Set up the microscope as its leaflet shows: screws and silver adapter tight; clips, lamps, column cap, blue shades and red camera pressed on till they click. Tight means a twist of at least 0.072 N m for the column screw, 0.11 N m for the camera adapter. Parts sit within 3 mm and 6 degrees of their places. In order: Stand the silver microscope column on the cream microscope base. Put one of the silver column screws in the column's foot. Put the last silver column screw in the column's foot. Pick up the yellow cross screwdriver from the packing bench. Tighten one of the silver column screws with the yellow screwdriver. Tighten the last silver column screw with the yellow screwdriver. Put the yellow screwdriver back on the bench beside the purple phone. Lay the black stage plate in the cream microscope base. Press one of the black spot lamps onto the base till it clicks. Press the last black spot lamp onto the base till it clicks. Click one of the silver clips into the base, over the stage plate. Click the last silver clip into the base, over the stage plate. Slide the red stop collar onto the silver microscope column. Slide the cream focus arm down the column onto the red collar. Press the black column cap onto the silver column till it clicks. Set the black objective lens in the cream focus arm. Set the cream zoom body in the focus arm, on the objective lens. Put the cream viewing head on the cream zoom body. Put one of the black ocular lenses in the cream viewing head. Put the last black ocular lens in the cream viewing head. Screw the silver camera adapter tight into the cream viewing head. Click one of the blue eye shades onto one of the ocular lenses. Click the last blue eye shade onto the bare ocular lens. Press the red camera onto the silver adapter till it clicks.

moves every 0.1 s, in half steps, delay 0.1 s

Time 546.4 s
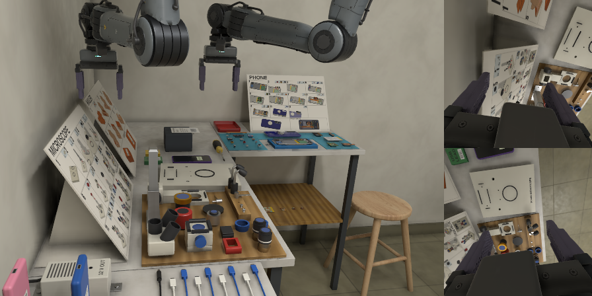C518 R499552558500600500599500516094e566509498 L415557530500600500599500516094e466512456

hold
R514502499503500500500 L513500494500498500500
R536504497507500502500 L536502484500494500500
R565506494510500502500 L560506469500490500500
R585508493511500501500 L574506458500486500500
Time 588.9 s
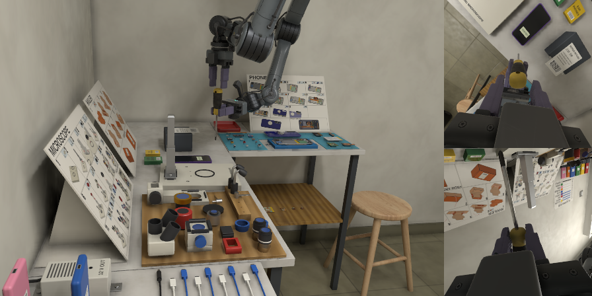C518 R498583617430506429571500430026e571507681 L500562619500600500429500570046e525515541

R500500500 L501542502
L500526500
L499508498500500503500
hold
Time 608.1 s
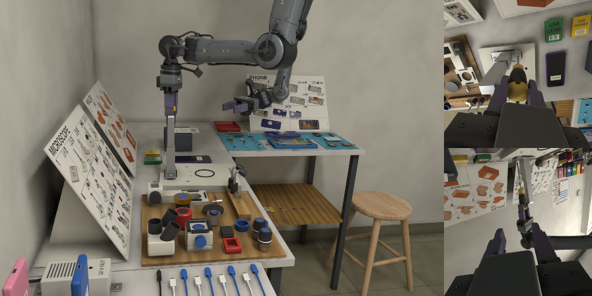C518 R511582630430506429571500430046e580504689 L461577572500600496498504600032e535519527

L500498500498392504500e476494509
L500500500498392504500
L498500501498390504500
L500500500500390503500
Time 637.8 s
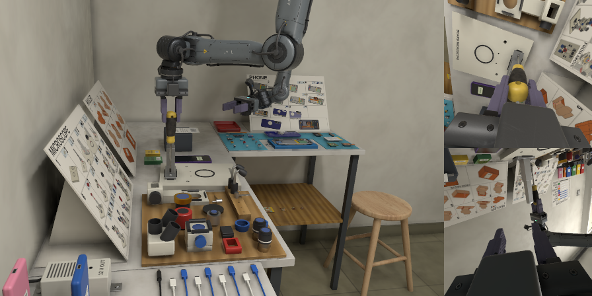C518 R511582630430506429571500430046e580504689 L463577548499600504410501457032e540519524

L499500498499398496500e500500497
L497498500500438497500
L500498500500478500500
L500500500500496500500
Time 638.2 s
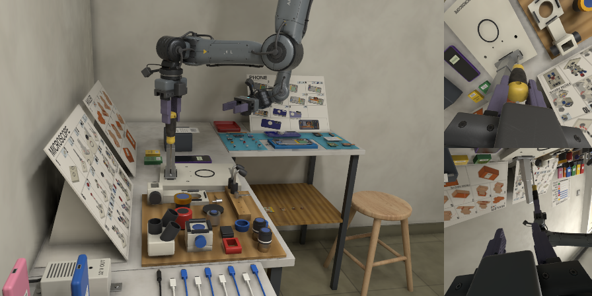C518 R511582630430506429571500430046e580504689 L463576548499600503441502419032e540519523

hold
hold
L500502500
L501504502
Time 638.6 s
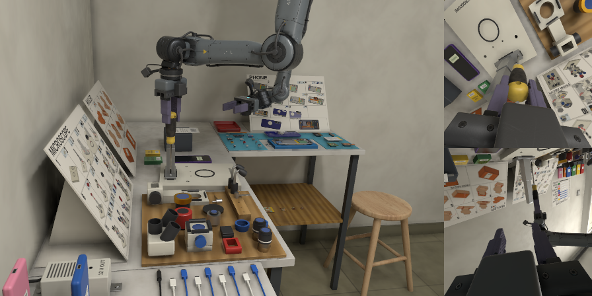C518 R511582630430506429571500430046e580504689 L463577548500600503441503419032e540519524

L501508502
L500510500
L500508500
L500504500500508500500
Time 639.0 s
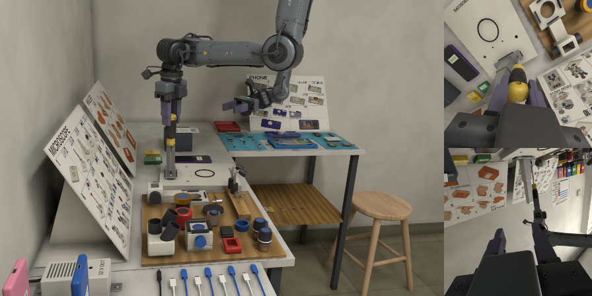C518 R511582630430506429571500430046e580504689 L463578548500600504441503419032e541519526

L502502499501546502500
L502502499501588504500
L503502500499606506500
L500502500498610504500
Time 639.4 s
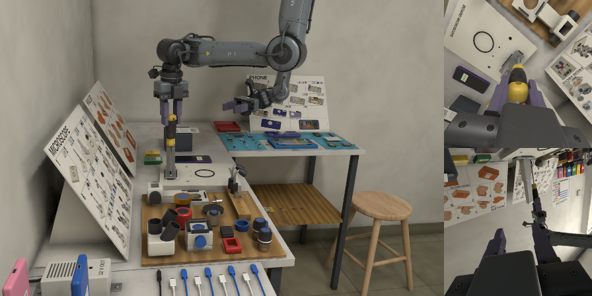C518 R511582630430506429571500430046e580504689 L463578548500600504408501462032e545519526

L500502500498612504500
L500502500501612504500
L500502500501612504500
L500502500501610504500
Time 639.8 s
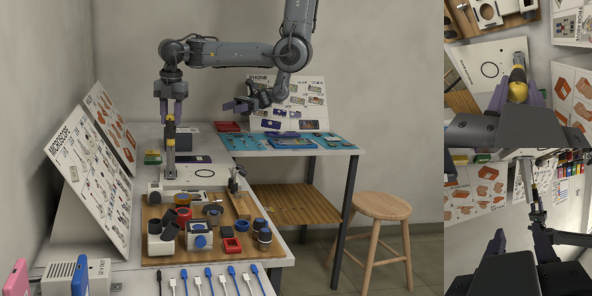C518 R511582630430506429571500430046e580504689 L463578548500600504410498543032e549519526

L500502500501610504500
L500502500499610506500
L501502502499612506500
L501502502501610504500
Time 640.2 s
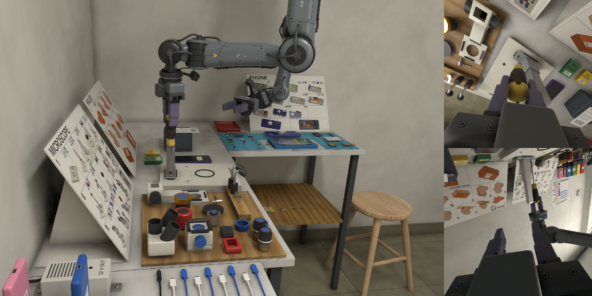C518 R511582630430506429571500430046e580504689 L463578548499600504472496596032e551519526

L501502502500610503500
L501502502498610504500
L502502499500610503500
L502502499500610503500
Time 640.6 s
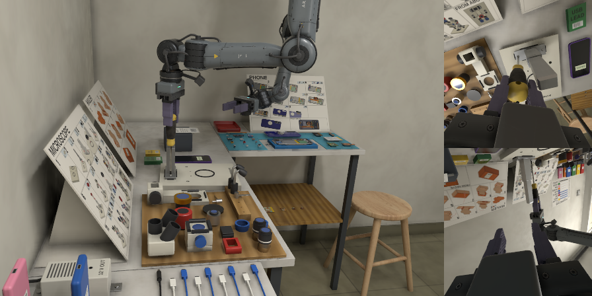C518 R511582630430506429571500430046e580504689 L463578548500600504553497585032e551519528

L500502500498610504500
L500502500499610506500
L500502500501610504500
L500502500501610504500
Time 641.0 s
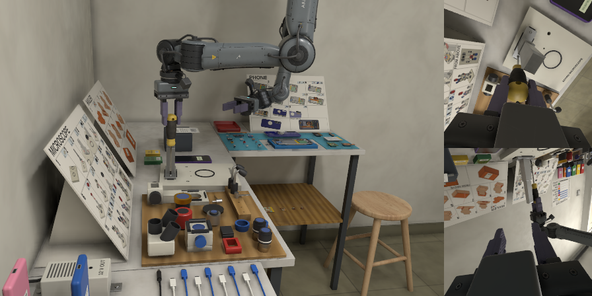C518 R511582630430506429571500430046e580504689 L463578548500600504598500517032e550519530

L500502500499610506500
L500502500499608506500
L497502500499608506500
L497502500501610504500
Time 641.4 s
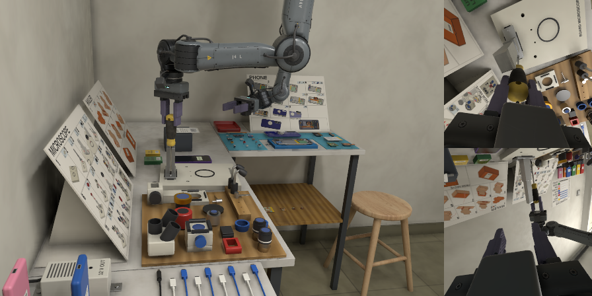C518 R511582630430506429571500430046e580504689 L463579548500600504585502447032e547519531

L500502500501610504500
L501502502501608504500e484500500
L500502500500608503500e496500498
L500502500500610503500e500500497
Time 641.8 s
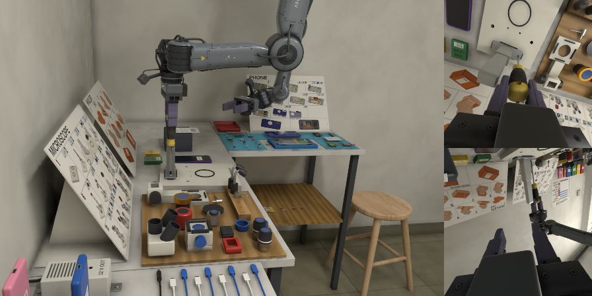C518 R511582630430506429571500430046e580504689 L463579548500600504507504400032e542519532

L500502500501610504500e499500498
L500502500501602504500e496500501
L500494500500562503500
L500486500500514500500
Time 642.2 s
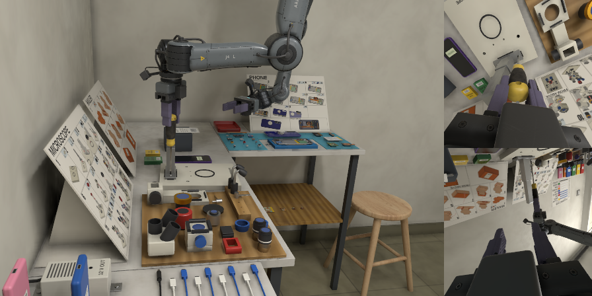C518 R511582630430506429571500430046e580504689 L463578548499600504442503418032e541519533

L500488500500456497500
L500496500499412496500
L500498497499394496500
L500498500500392497500
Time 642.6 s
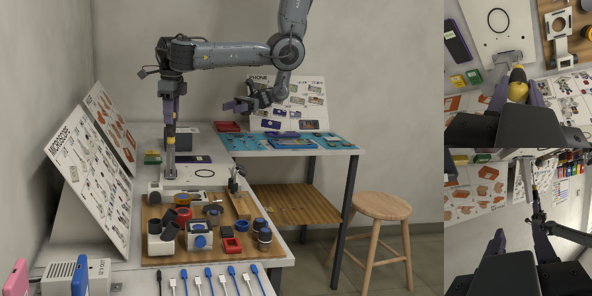C518 R511582630430506429571500430046e580504689 L463577548500600504492504400032e545519534

L498500501499390498500
L500500500499390496500
L500500500500390497500
L501500502500392497500
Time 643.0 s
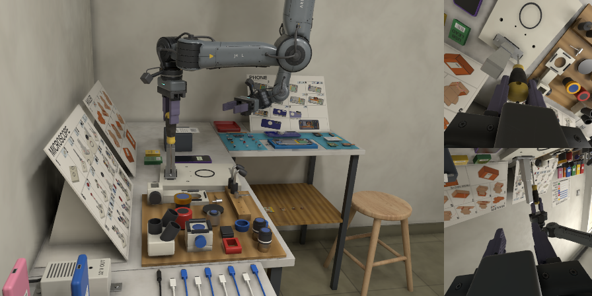C518 R511582630430506429571500430046e580504689 L463577548500600504569503428032e549519531

L500500500499392496500
L499498498499390496500
L500498500500390497500
L500500500500390497500
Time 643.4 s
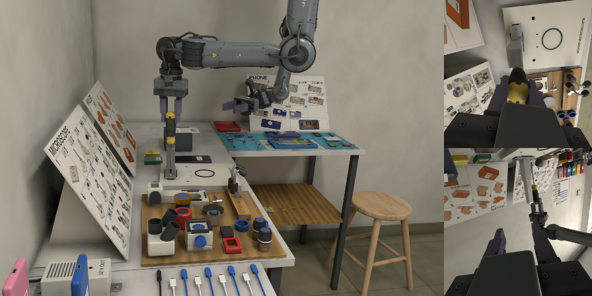C518 R511582630430506429571500430046e580504689 L463577548499600504600500503032e551519529

L500500500501392494500
L500500500501392494500
L500500500500390497500
L500500500500390497500
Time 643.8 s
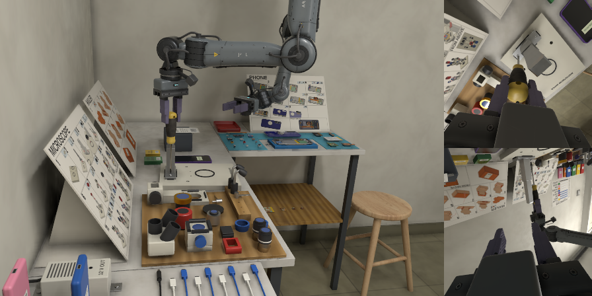C518 R511582630430506429571500430046e580504689 L463577548500600504564497576032e552519527

L500498500499392496500
L498498501499392496500
L500500500499390496500
L500500500502390496500
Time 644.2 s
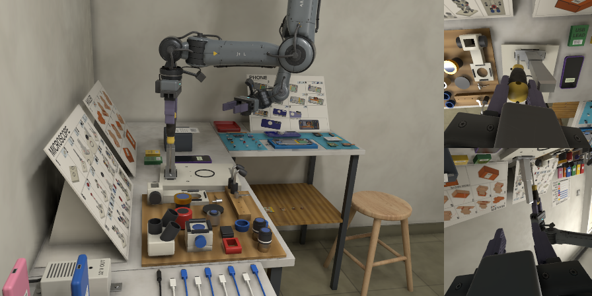C518 R511582630430506429571500430046e580504689 L463577548500600503486497599032e550519525

L500500500502392496500
L500500500499392496500
L499500498499392496500e470500491
L499500498500390497500
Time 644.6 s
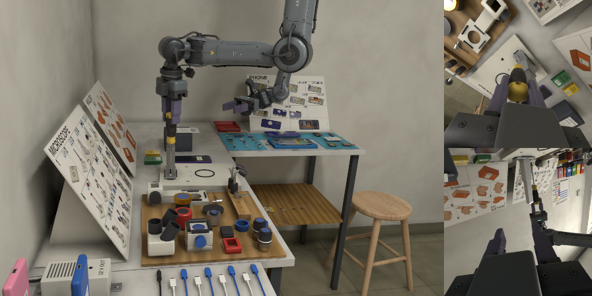C518 R511582630430506429571500430046e580504689 L463577548499600504417498556032e546519524

L500498500501390494500
L500500500501392494500
L498500501499392496500e483498498
L500500500499390496500e496498498
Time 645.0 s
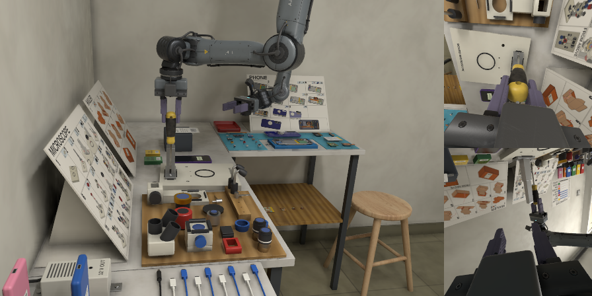C518 R511582630430506429571500430046e580504689 L463577548500600504403501476032e540519524

L502500499500390497500e499500498
L500498500500398497500e500500500
L500498503500438497500
hold
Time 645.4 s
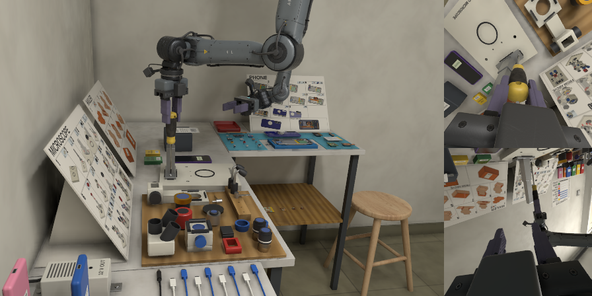C518 R511582630430506429571500430046e580504689 L463577548500600504440503420032e540519524

L500500500500496500500
hold
hold
L499502498
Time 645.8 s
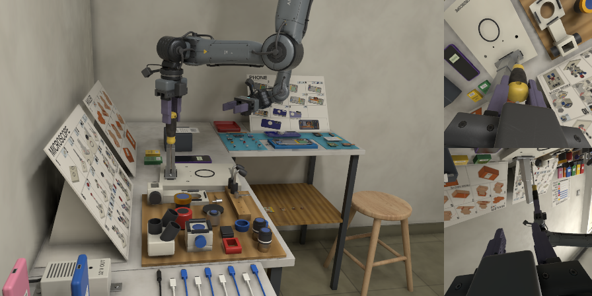C518 R511582630430506429571500430046e580504689 L463577548500600503441503419032e540519524

L499506498
L500510500
L501510502
L500506500
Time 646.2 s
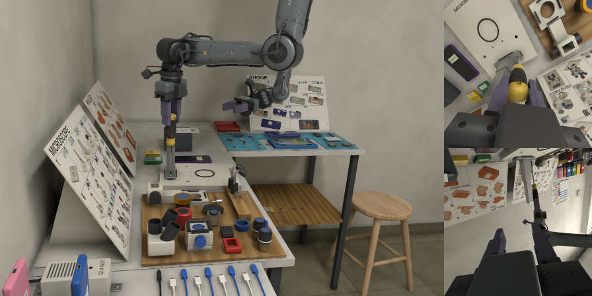C518 R511582630430506429571500430046e580504689 L463578548500600504441503419032e541519526

L500504500500508500500
L500502500501546502500
L502502499500588503500
L502502499499608506500
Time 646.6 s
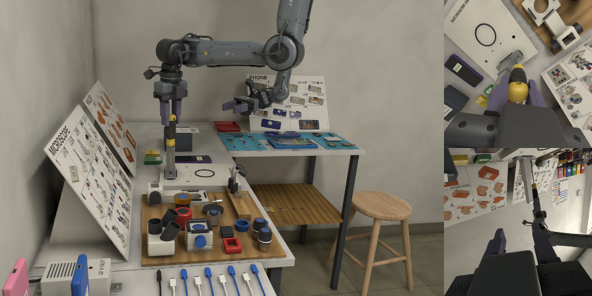C518 R511582630430506429571500430046e580504689 L463579548500600504417502444032e543519526

L502502499499610506500
L500502500501610504500
L500502500501612504500
L501502502499612506500
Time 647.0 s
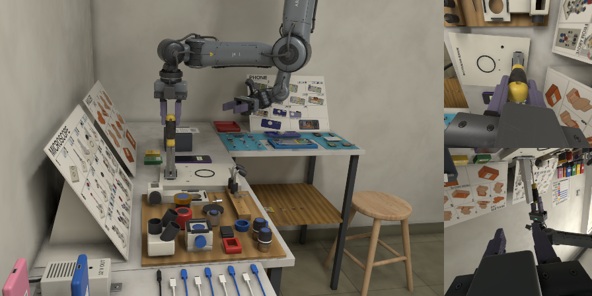C518 R511582630430506429571500430046e580504689 L463579548500600504403499524032e548519526

L501502502499610506500
L500502500501610504500
L500502500500610503500
L501502502498610504500
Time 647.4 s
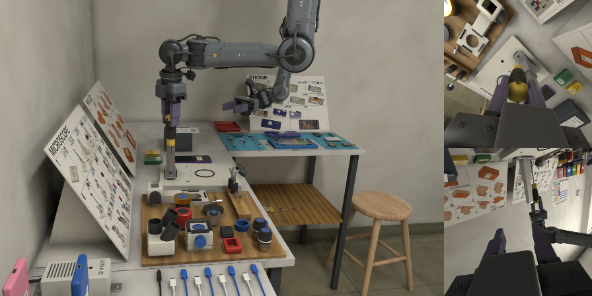C518 R511582630430506429571500430046e580504689 L463579548500600504453497588032e551519527

L502502499499610506500
L502502499501608504500
L500502500498608504500
L500502500498610504500
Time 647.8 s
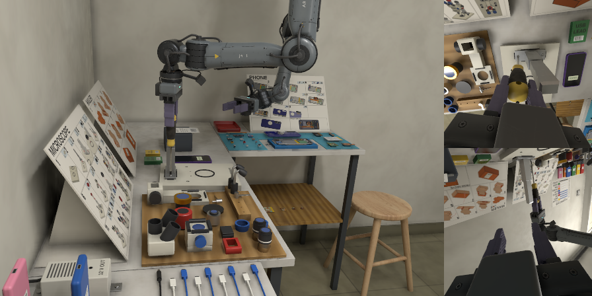C518 R511582630430506429571500430046e580504689 L463579548499600504534496594032e552519528

L500504500498610504500
L500502500498610504500
L500504497498608504500
L500504500499608506500
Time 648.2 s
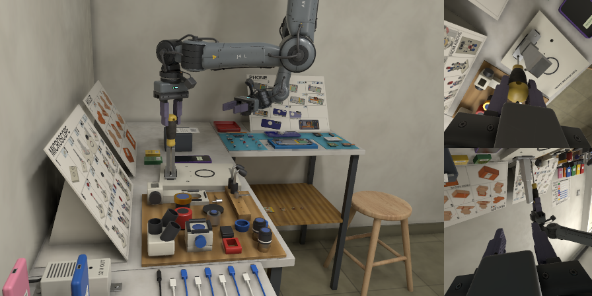C518 R511582630430506429571500430046e580504689 L463579548500600504593499538032e550519529

L500504500501610504500
L500502500501610504500
L500502500499610506500
L500502500499608506500
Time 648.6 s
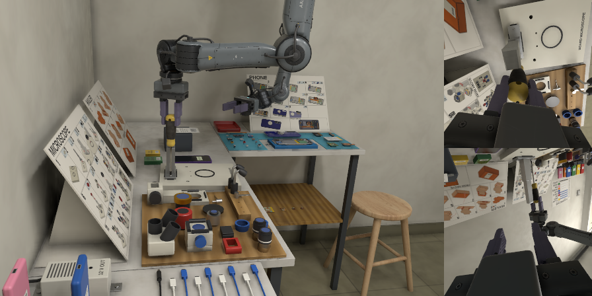C518 R511582630430506429571500430046e580504689 L463579548500600503590502456032e546519530

L499502498501608504500
L498502501500610503500
L498502501500610503500e483500504
L500502500501610504500e497500500
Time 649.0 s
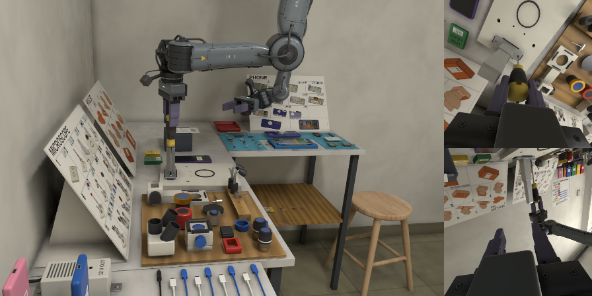C518 R511582630430506429571500430046e580504689 L463579548500600503527503404032e542519531

L502502499501608504500e500500497
L500502500500610503500e497500500
L500502500500602503500e497500503
L500494500500562503500
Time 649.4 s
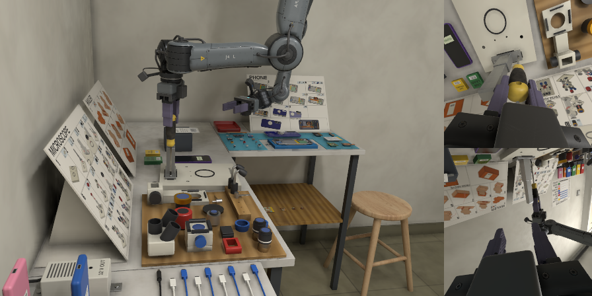C518 R511582630430506429571500430046e580504689 L463579548500600504457503410032e542519531

L500486500500514500500
L498488501500458497500
L500496500500412497500
L502500499499392496500
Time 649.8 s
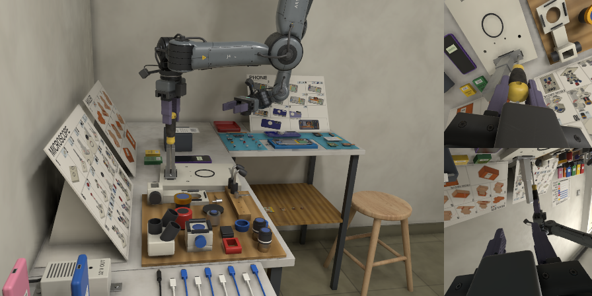C518 R511582630430506429571500430046e580504689 L463577548500600504472504404032e544519534

L502500499499390496500
L498498501500392497500
L500498500500392497500
L500500500500390497500
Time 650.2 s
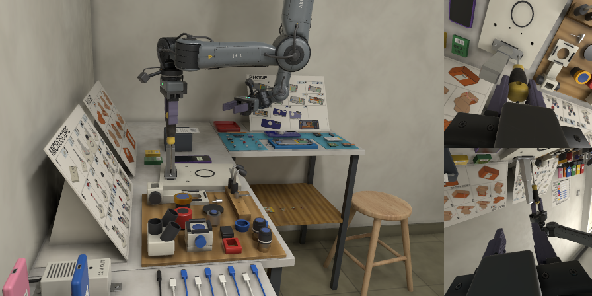C518 R511582630430506429571500430046e580504689 L463577548500600504552504415032e548519532

L500500500499390496500
L499500498499392496500
L499500498499390496500
L500498500500390497500
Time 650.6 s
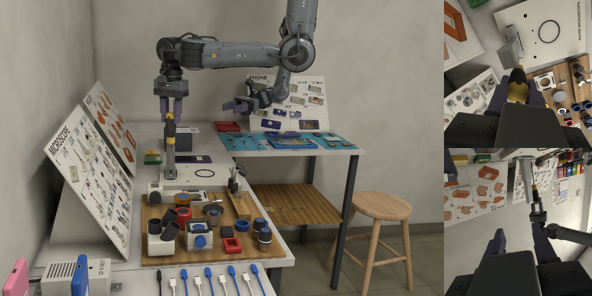C518 R511582630430506429571500430046e580504689 L463577547500600504598501482032e551519529

L501498502500392497500
L500500500501392494500
L499500498501390494500
L498500501499390496500
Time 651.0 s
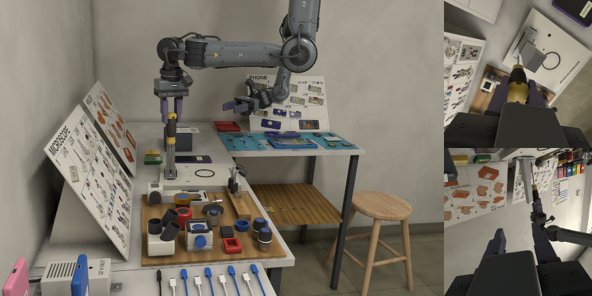C518 R511582630430506429571500430046e580504689 L463577547500600504579498561032e552519528

L501500502499390496500
L500500500500392497500
L500500500500392497500
L500500500501390494500
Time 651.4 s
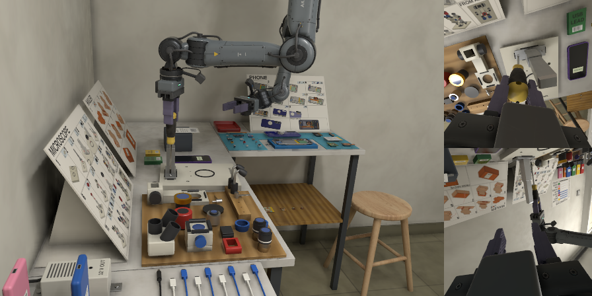C518 R511582630430506429571500430046e580504689 L463577548499600504507496600032e551519526

L500498500501390494500
L500498500499392496500
L500500500499392496500
L500500500500392497500
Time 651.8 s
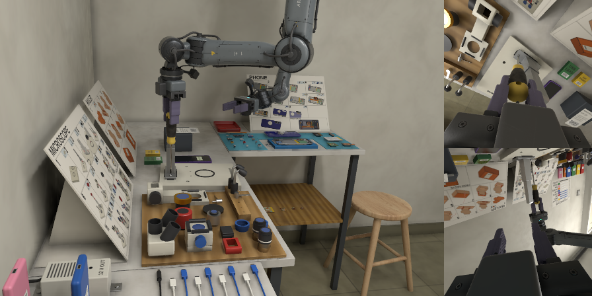C518 R511582630430506429571500430046e580504689 L463577548500600504431497572032e547519525

L500500500500390497500
L500500500501390494500
L497498500501390494500
L497498500499392496500
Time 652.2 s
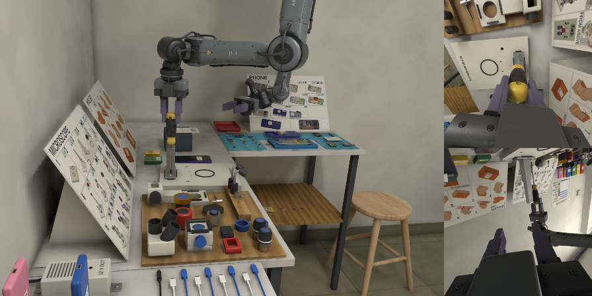C518 R511582630430506429571500430046e580504689 L463577548500600504400500496032e542519525

L500500500499392496500e486500496
L502500499499390496500e497502497
L502500499500398497500e500500500
L498500501502436499500
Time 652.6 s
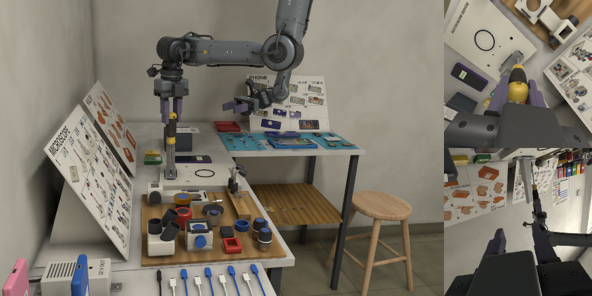C518 R511582630430506429571500430046e580504689 L463577547500600503427502432032e540519524

hold
L500498500
hold
hold
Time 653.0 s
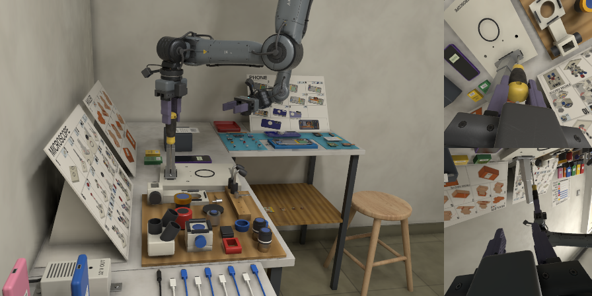C518 R511582630430506429571500430046e580504689 L463577548499600504441503419032e540519524

L500504500
L500506500
L500508500
L500510500
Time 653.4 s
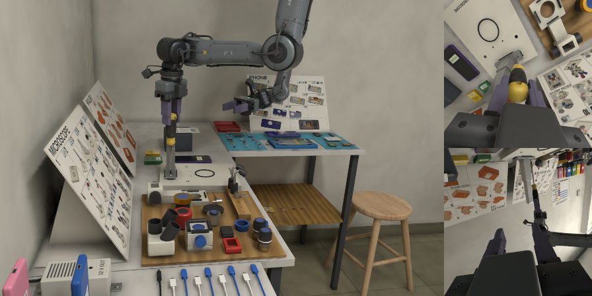C518 R511582630430506429571500430046e580504689 L463578548499600504441503419032e541519526

hold
L500504500500506500500
L500502500498544501500
L500502500498588504500
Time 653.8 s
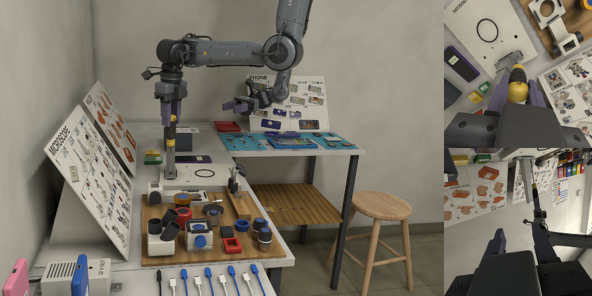C518 R511582630430506429571500430046e580504689 L463579548500600504430503429032e542519527

L502502499500606503500
L502502499501608504500
L501502502501608504500
L501502502501608504500
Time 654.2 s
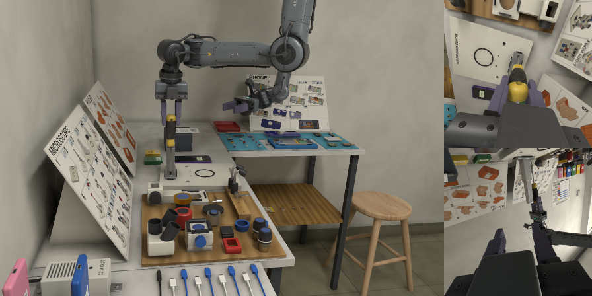C518 R511582630430506429571500430046e580504689 L463579548500600504400500502031e547519526

L500502500500608503500
L502502499499608506500
L502502499499608506500
L500502500500608503500
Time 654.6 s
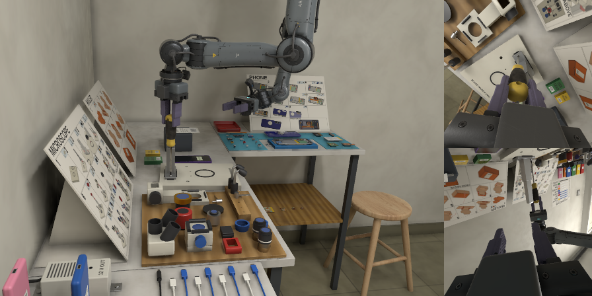C518 R511582630430506429571500430046e580504689 L463579548499600504433496575031e551519526

L500502500500608503500
L502502499500606503500
L503502500498608504500
L500502500498608504500
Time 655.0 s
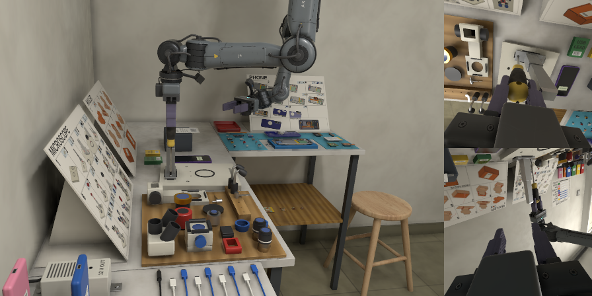C518 R511582630430506429571500430046e580504689 L463579548500600504510496599031e552519527

L500502500498606504500
L500502500499606506500
L499502498501608504500
L499502498500608503500
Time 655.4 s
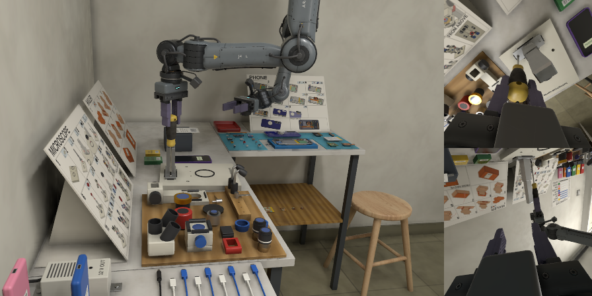C518 R511582630430506429571500430046e580504689 L463579548500600504580498560031e551519529

L500502500498608504500
L500502500499606506500
L500502500501606504500
L500502500501608504500
